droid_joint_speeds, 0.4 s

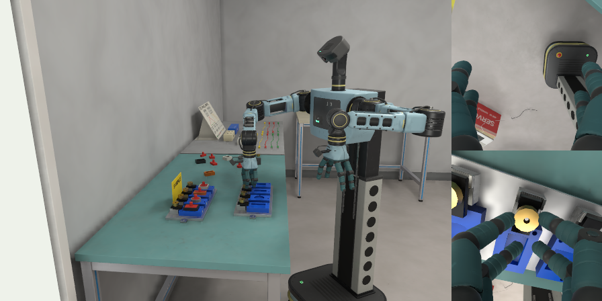R joints 84 17 -102 80 86 -75 166, 496 -38 61, 0 0 -100, -21 -98 0, 22, tips 18 -19 132, 19 19 131, -19 14 130, -19 -12 129. L joints 88 92 -83 119 -88 94 -63, 373 400 199, 0 0 -100, 0 -100 0, 112, tips 19 66 131, 19 -66 131, -19 -66 131, -19 66 131. Torso joints 767. Base. Camera 1151 1347 621, -35 -90 -25, -93 37 -3

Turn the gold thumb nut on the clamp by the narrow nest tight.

[0.00, 0.00, 0.00, 0.00, 0.00, 0.00, 0.00, 0.74, 0.000, -0.027, 0.005, 0.000, 0.028, 0.005, 0.000, 0.012, 0.000, 0.000, -0.012, 0.001, 0.00, 0.00, 0.00, 0.00, 0.00, 0.00, 0.00, 0.00, 0.000, 0.000, 0.000, 0.000, 0.000, 0.000, 0.000, 0.000, 0.000, 0.000, 0.000, 0.000, 0.000, 0.000, 0.000, 0.000]
